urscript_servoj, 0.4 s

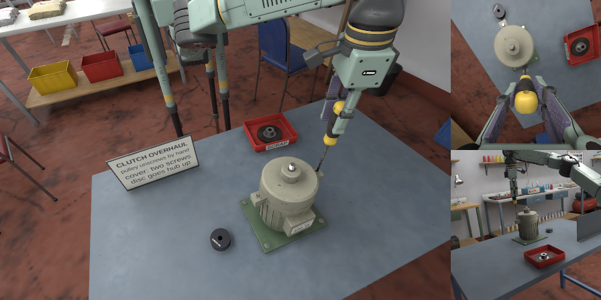R joints 12 121 -94 49 -63 107 153, 816 170 332, 0 1 -100, -92 39 0, 31. Torso joints 617. Base. Camera 1074 -124 628, -66 16 -74, 32 95 -8
servoj([0.2044, 2.1108, -1.6383, 0.8615, -1.1036, 1.8618, 2.6769])
rq_move(189)
set_torso([0.617])
set_base([0.000, 0.000, 0.0000])

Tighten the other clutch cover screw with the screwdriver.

servoj([0.2132, 2.0835, -1.5682, 0.8717, -1.1649, 1.8908, 1.9451])
rq_move(209)
